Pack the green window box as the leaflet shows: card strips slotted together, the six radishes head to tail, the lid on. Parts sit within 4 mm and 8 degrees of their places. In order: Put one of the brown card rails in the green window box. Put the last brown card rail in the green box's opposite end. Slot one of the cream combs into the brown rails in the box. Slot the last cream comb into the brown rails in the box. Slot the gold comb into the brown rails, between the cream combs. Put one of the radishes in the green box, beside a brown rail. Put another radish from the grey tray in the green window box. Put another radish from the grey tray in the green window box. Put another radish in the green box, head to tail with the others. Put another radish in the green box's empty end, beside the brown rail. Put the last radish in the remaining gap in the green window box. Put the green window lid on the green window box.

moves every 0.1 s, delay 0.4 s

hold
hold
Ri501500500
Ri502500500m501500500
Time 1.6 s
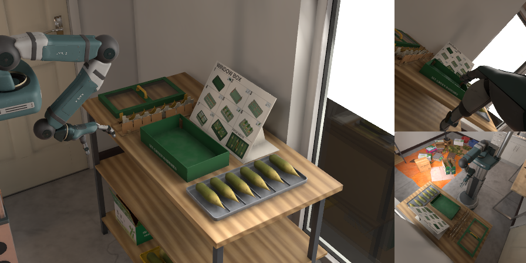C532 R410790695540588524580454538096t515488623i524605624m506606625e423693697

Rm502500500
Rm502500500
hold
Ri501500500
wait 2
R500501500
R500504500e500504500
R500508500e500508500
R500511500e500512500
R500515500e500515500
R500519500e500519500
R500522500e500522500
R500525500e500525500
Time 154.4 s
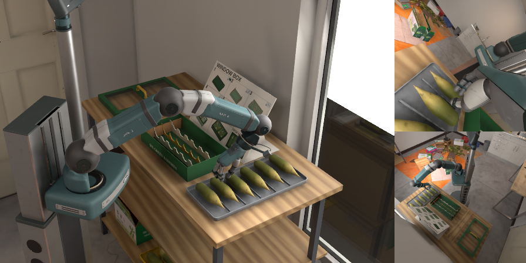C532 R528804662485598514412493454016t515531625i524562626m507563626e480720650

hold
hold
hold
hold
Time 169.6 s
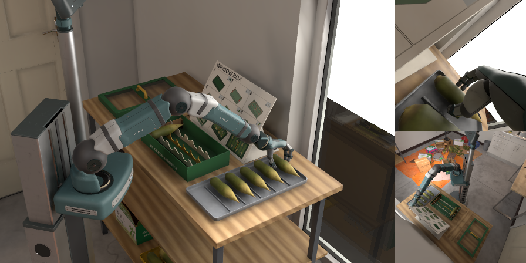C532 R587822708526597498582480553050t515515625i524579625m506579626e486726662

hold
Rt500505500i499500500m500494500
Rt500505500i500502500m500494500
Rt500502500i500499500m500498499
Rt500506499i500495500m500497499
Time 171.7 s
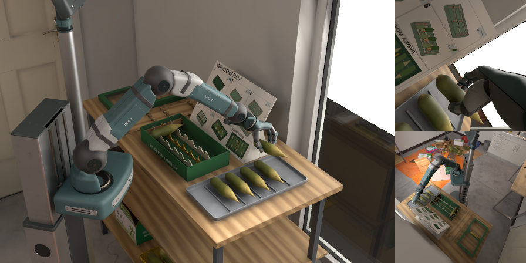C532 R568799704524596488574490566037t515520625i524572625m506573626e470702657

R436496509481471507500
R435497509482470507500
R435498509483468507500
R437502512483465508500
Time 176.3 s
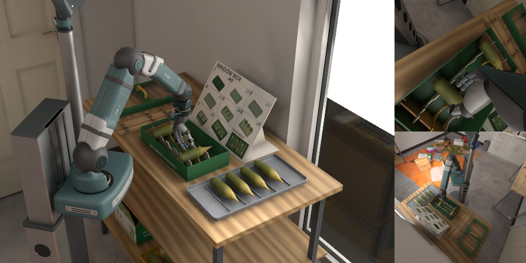C532 R494807721542581458452559565048t515515625i523578626m507578625e446694672

R555499470517540493500
R556502468518540492500
R557502468519539492500
R557505468519537492500
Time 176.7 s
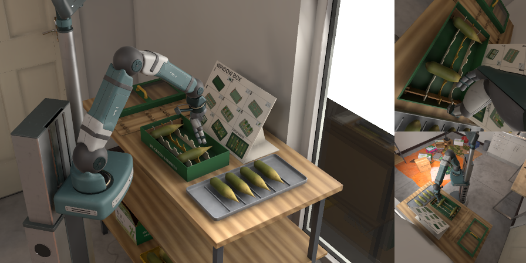C532 R511798712528585455493548587048t515515625i523578626m507578625e447689663

R556509467520535492500
R551514469520532492500
R544518473518526492500
R531516480513518494500
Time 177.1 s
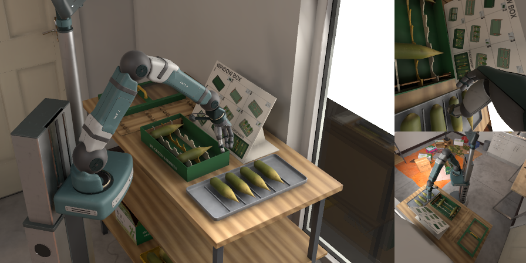C532 R534799700514593467549523584048t515515625i523578626m507578625e454690656

R515509489506509497500
R504503496
R501501499500500499500
hold
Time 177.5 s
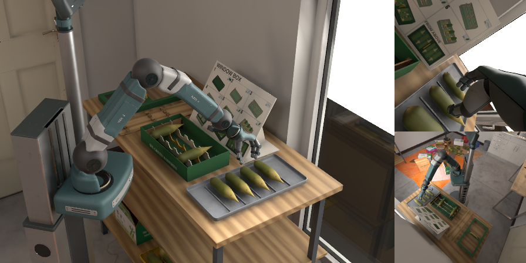C532 R553805689513598487581497558048t515515625i523578626m507578625e463694652

hold
hold
R500510498
R502521498500501500500
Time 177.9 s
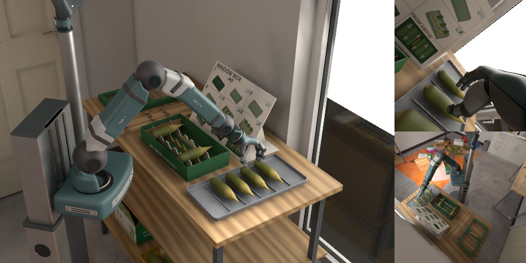C532 R556807688515598489584493554048t515515625i523578626m507578625e466696651

R502527498
R502525498
R500520498
R500516499
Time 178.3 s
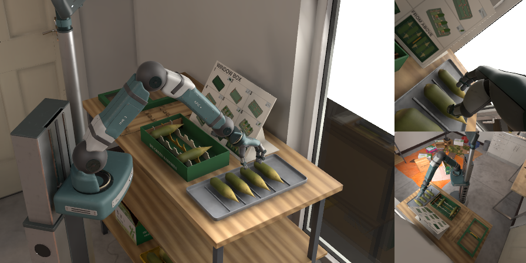C532 R556808688515598489584493554048t515515625i523578626m507578625e467697651

R500514500
R500512500501501500500
R500507500
R500502499500500500500
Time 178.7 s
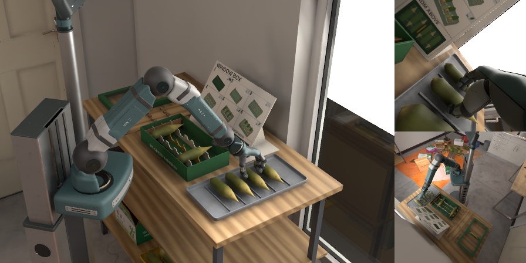C532 R557819687514598489584494554048t515515625i523578626m507578625e472702653

hold
hold
Rt500505500i501495500m500495500
R500501500
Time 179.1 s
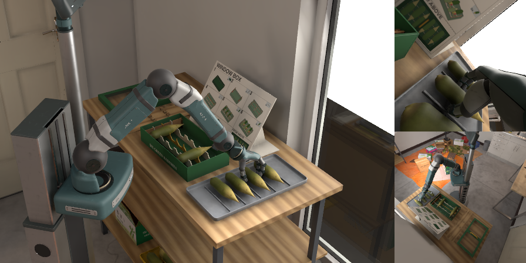C532 R557823687514598490585493553048t515515625i523578626m507578625e474705654

Rt500505500i500495500m500495500
Rt500505500i500494500m500495500
Rt500499500i500494500m499500500
Rt500503499i500498499m500499499
Rt500510498i499498499m500497499
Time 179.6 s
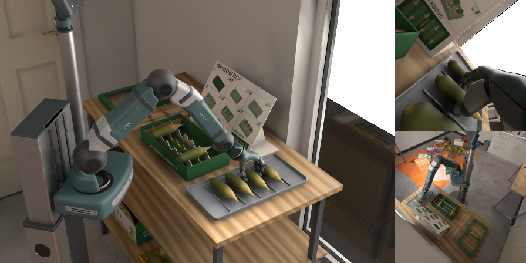C532 R557823687514598489585493553041t515518625i524574626m507575625e474705654

Rt501516497i499496499m500494499
R500498500i499494499m500494499
R500491500i499493498m500493498
R500481500m500492498
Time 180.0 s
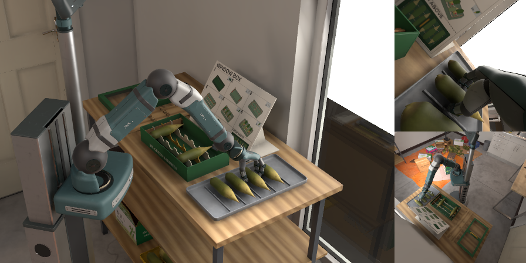C532 R557824687514598489585493553039t515518625i524571626m506573625e474705654

R499469501i499493499
R495460504498497500500
R479461515494490503500
R462467528489482505500
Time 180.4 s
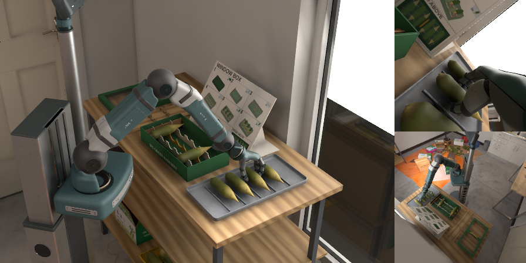C532 R557822687514598489585493553037t515521624i524572625m507573625e474704654

R453472536486476506500
R450474538486474506500
R448475539486473506500
R447477540486471506500
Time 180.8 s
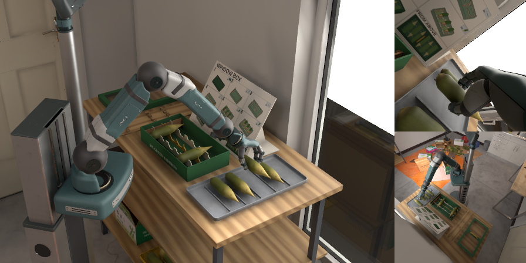C532 R553808689514598487581496558037t515520624i524572626m507573625e465696652

R445483541486470505500
R444491541486469505500
R443502541486468505500
R443511542486467505500
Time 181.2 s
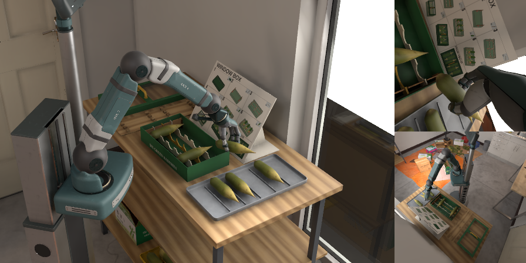C532 R533797704514595472555516582037t515520624i524572626m507573625e453689655

R443516541487467505500
R443517540487467504500
R445516538488468504500
R451515534490471503500
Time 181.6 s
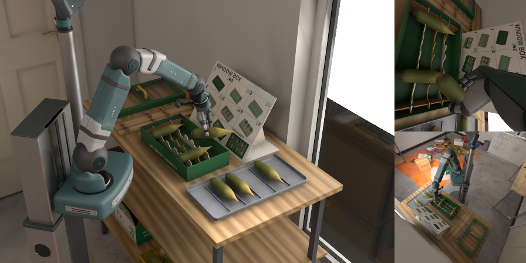C532 R511792719523589462513536592037t515521624i524572626m507573625e445687661

R467510523493481502500
R484505511497491501500
R494502503499497500500
R497501501500499500500
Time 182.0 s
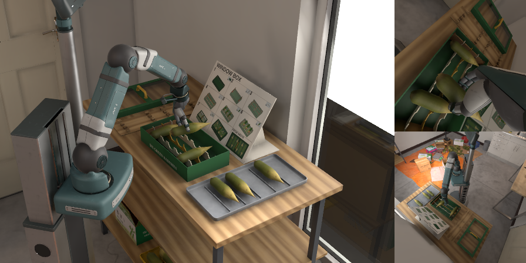C532 R489799735537584460468552579037t515521624i524572626m507573625e441691673

R498500501
hold
hold
R500509500502499499500
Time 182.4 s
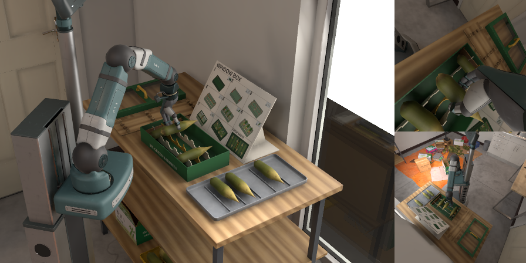C532 R480801741542582462453556568037t515521624i524572626m507573625e439694678

R500520499505499497500
R500526498
R500526499503500499500
R500523500
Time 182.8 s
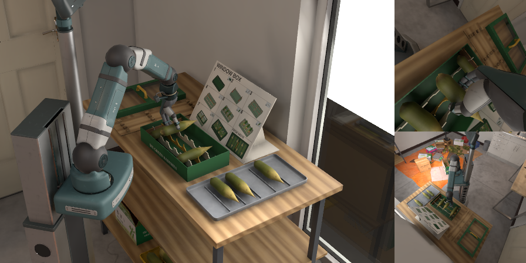C532 R480802742542582462453556568037t515521624i524572626m507573625e439694678

R500517500
R500512500
R499509500
R499505500
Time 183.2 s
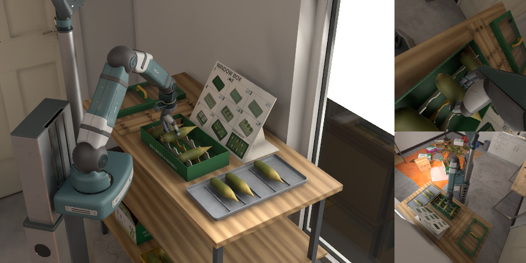C532 R480811741545583466454554571037t515521624i524572626m507573625e440696680

hold
hold
R500500499t501510498i500495499m499494498
Rt500503500i500498500m500498500
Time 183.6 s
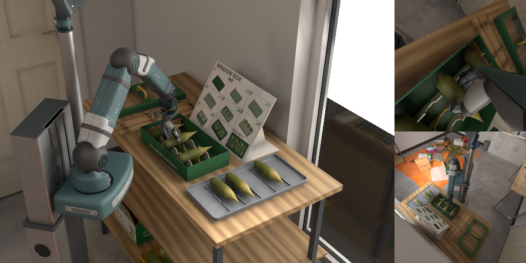C532 R480818742545583467454554571037t515521624i524572626m507573625e442699683

Rt500499500i500501500m500501500
R500499500t500497500i500503500m500503500
Rt500495500i500505500m500505500
Ri500506500m500505500
Rt500498500
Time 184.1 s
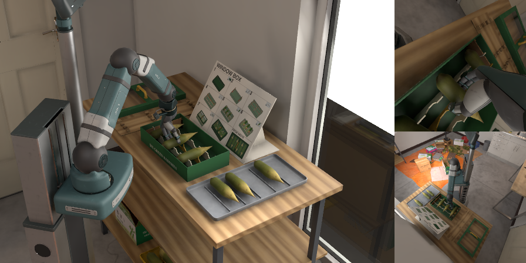C532 R480818741545583467454554571037t516520624i524572626m506573626e442699683

R500500500500500500500i500501500m500500499
R500499500
R498496501500499500500
R496492502
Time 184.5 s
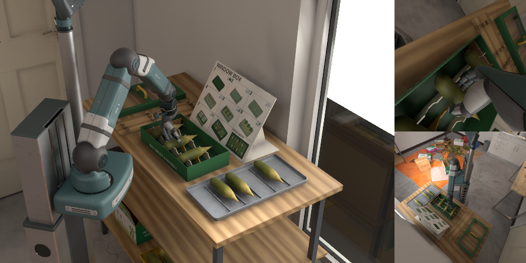C532 R480818741545583467454554571047t515516624i524577626m507578626e442699683

R495489503500499500500
R496486502500499500500
R499477501
R505470498501503500500
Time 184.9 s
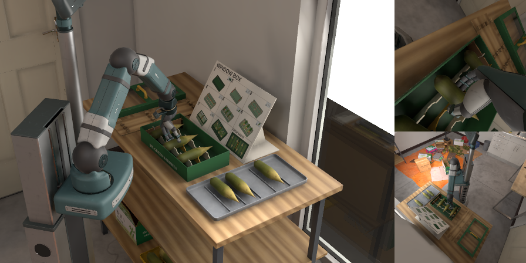C532 R480817742546583467454554570048t515515624i524578626m507578625e441699683

R522469491504512500500
R540473484506522500500
R552478479508528500500
R556481477509530499500
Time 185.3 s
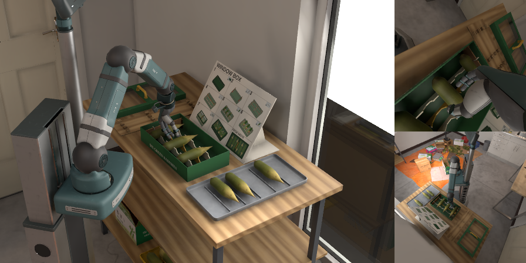C532 R479809743546583468453554570048t515515624i524578626m507578625e439696680

R558482476510530499500
R559483475510530499500
R559487474511530498500
R559491474511529498500
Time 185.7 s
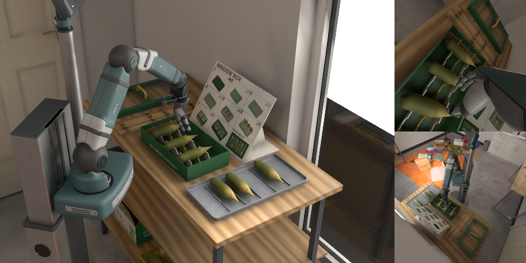C532 R495799736535586462480546586048t515515624i524578626m507578625e442692672

R559501474511528498500
R559511474511528498500
R558518474512527498500
R556520473512525497500
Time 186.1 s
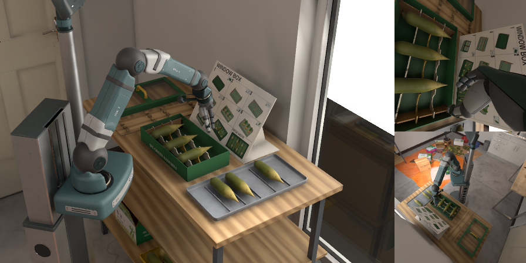C532 R516793727521590463516535593048t515515624i524578626m507578625e449691666

R555520473512524497500
R555520474512524497500
R550519477511521497500
R541516480509517497500
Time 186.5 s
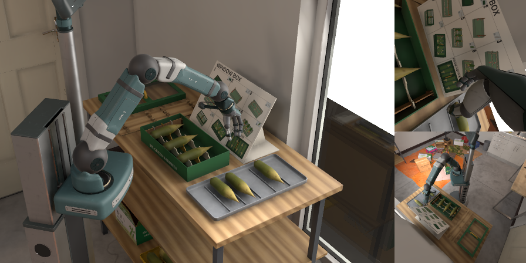C532 R542797716508596474557517580048t515515624i524578626m507578625e459696663

R525510487506510498500
R511504494
hold
R500500500500500499500
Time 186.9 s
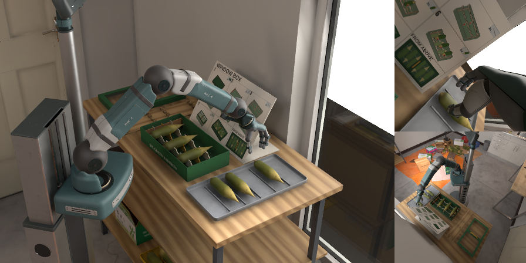C532 R564805707505599488581504559048t515515624i524578626m507578625e471705660

hold
hold
R499510499
R498521498
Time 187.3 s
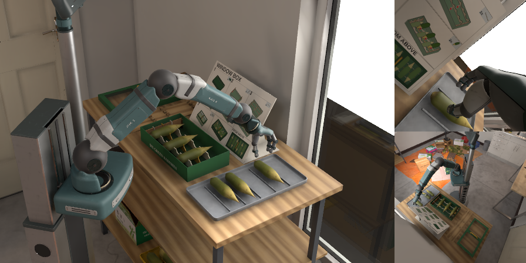C532 R568807705505599491584501554048t515515624i524578626m507578625e475708659

R498526498
R499525499
R499520499
R499516499
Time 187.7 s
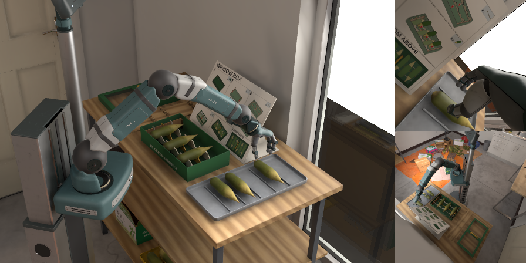C532 R568809704506599491584500554048t515515624i524578626m507578625e475708659

R499513499
R500512499
R500507499
R500503499
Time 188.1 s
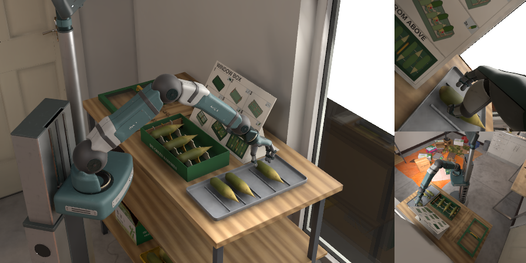C532 R568819704505599491584500554048t515515624i524578626m507578625e478713661

hold
hold
Rt500505500i500494499m500496500
hold
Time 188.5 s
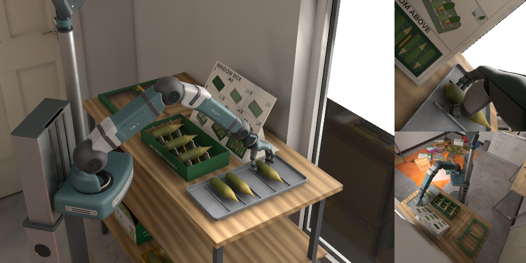C532 R567823704506599491584500554048t515515624i524578626m507578625e480715661

Rt500505500i500494500m500496500
Rt500504500i500496500m500496500
Rt500504500i500496500m500496500
Rt500499500i499500500m500496500
Rt500505499i499498500m500499500
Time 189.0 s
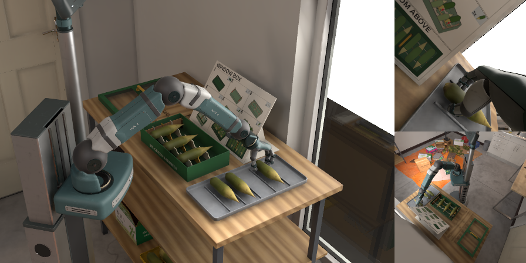C532 R567823704506599491584500554041t515518624i524574625m507575625e480715661

Rt501517496i499493498m500494498
Rt502527492i499487497m499490496
Rt502528491i499486496m499488495
R500498500t502528491i499485496m499487495
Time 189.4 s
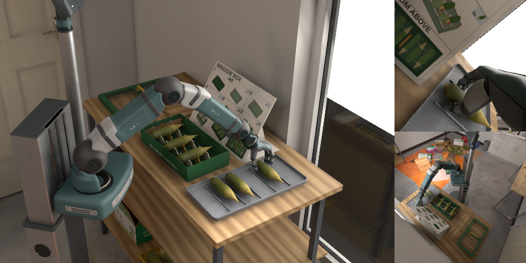C532 R567823704506599491584500554037t515519625i524571625m507572625e480715661

R500491500t502527492
R500482500
R499470500m500487496
R496460502502502501500
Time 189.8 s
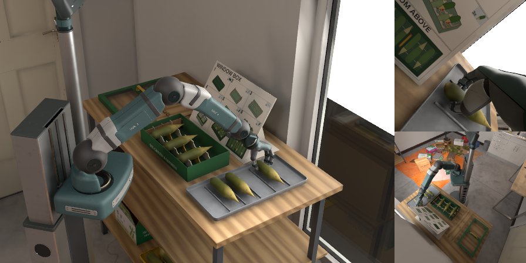C532 R567823704506599491584500554033t515523624i524570625m506572625e480715661

R482458509507510507500
R467461517511518513500
R457464522513523517500
R453466524513526518500
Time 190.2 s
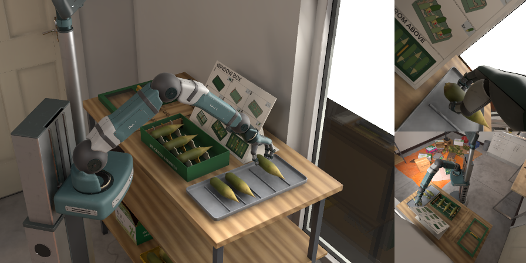C532 R567816704506599491584500554033t515523624i524570625m506571625e477711660

R451468525513527518500
R450472526511527518500
R447484527509528519500t504528491m499486495
R445497529508530520500
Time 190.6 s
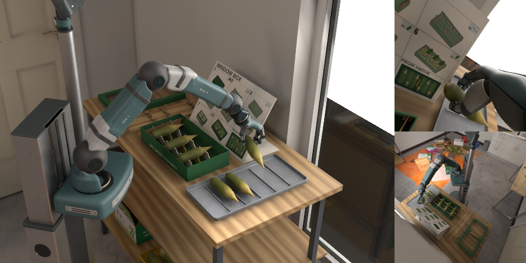C532 R555800711490599505594508534033t515523624i524570625m507572625e467700659

R444507530506530519500
R444512530504529518500
R445514528502528516500
R451513525501525514500
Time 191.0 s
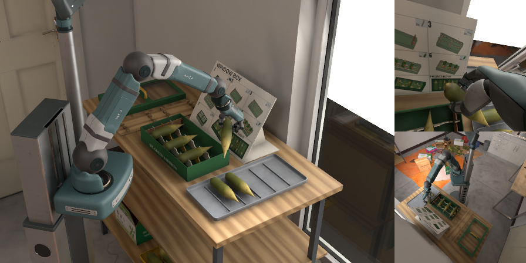C532 R530789724470590533594533494033t515523624i524570625m507572625e455692659

R467508517500516508500
R484503508500507504500
R495500503500502502500
R498500502500501501500
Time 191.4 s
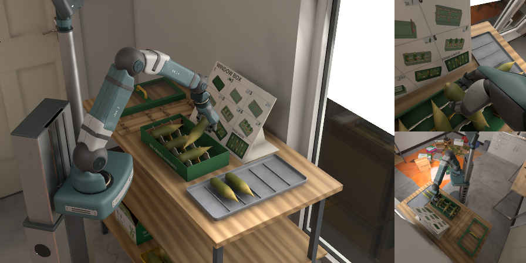C532 R510793735467580550576554465033t515523624i524570625m507572625e448690664

hold
hold
hold
R499510498501501500500
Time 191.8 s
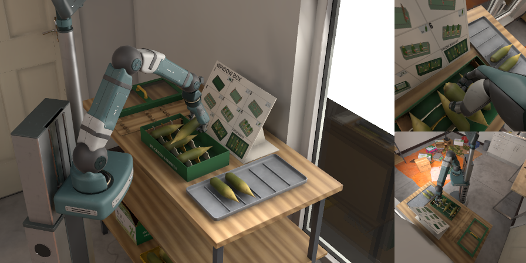C532 R501795740469577555566560454033t515523624i524570625m507572625e446690666

R499520497502503499500
R499526497t505527492i497485496
R500525498501501500500
R500521499
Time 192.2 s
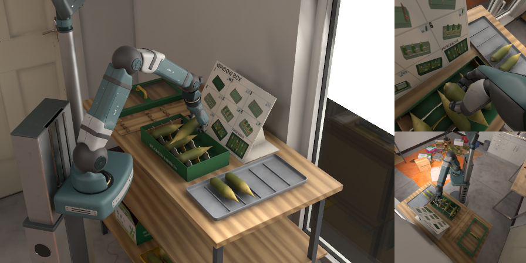C532 R501795740469577555565560453033t515523624i524570625m507572625e446690667

R500516499
R500512499
R500509499
R500505500
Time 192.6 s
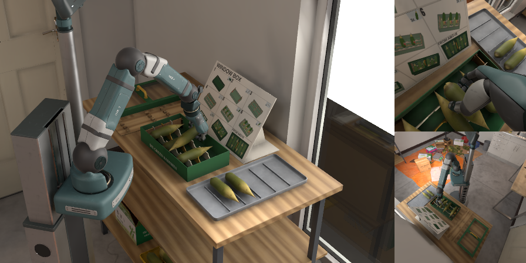C532 R501805739471576558564560453033t516523624i523570625m507571625e448693669

hold
Rt502528491
hold
Rt501521495i499489498m499490497
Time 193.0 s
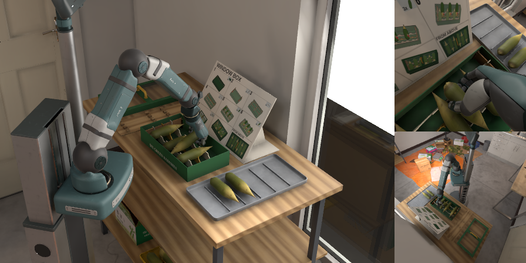C532 R501811739471576558564560453033t517523624i523570625m507571625e450695671

Rt501507499i500496499m500497499
Rt501499500i500501500m500501500
Rt501497500i500503500m500503500
Ri500503500
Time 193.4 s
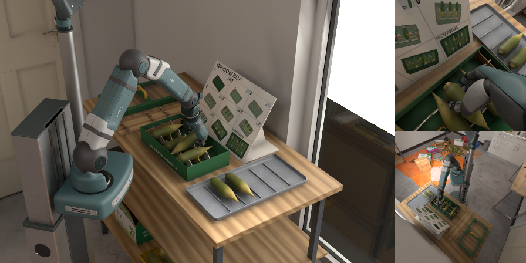C532 R501811739471576558564560453033t517523624i523570625m507571625e450695672

hold
R500500499500501500500t500498500
R501497497
R502493495500501500500i500499500
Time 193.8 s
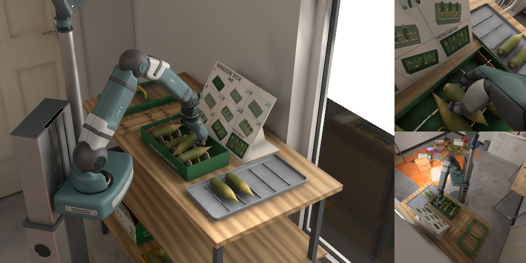C532 R501811739471576558564560453038t517520624i523572625m506574625e450695672

R502489494500501500500
R502486494500501500500t499500500i499500500
R502478496500502500500i500501500
R502471494499504502500t499501500
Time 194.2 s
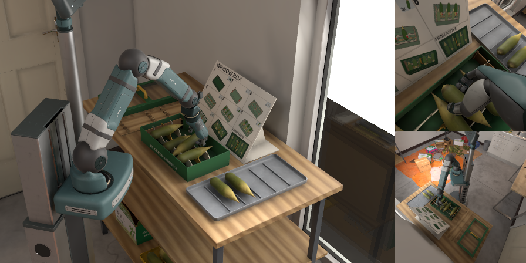C532 R501810739472576558564560452041t517518624i523574625m506574625e450695671

R506473479496515508500t499501500
R512481462492528513500
R515489453490536515500
R516494450488539516500
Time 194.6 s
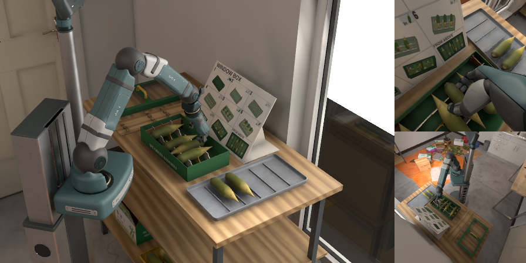C532 R502803737473576559562560450041t516518624i523574625m506574625e448692668

R516497449486540515500
R516501449485540515500
R516508450484540514500
R515515452483540513500
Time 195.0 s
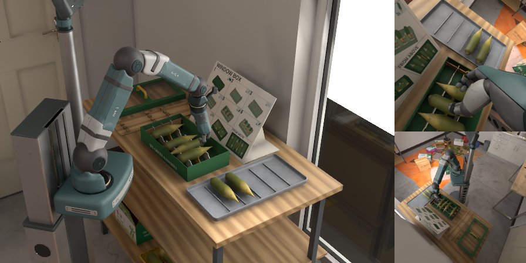C532 R507795721484579559525561425040t516519624i523574625m506574625e448689662

R515519453481539512500
R516520454480538512500
R515518459481534510500
R512516466484527508500
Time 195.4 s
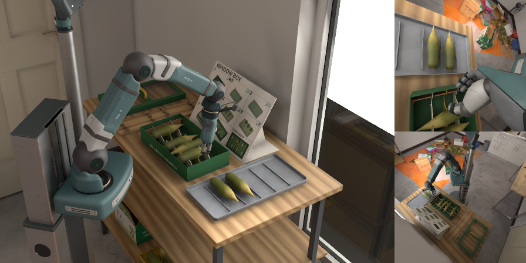C532 R514796701497587548473546415040t516519624i523574625m506574625e456692659

R506510480490516505500
R502504493495507502500
hold
hold
